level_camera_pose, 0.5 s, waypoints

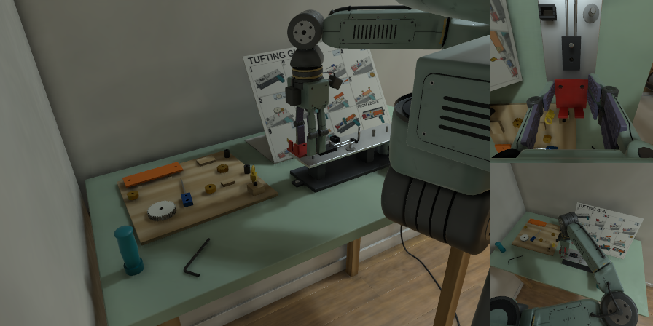R 115 350 756, 0 100 0, 43 0 -90, 51. Base. Camera 457, -4 46 89, 100 9 0
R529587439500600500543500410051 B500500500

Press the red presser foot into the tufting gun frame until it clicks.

R529589439500600500543500410042
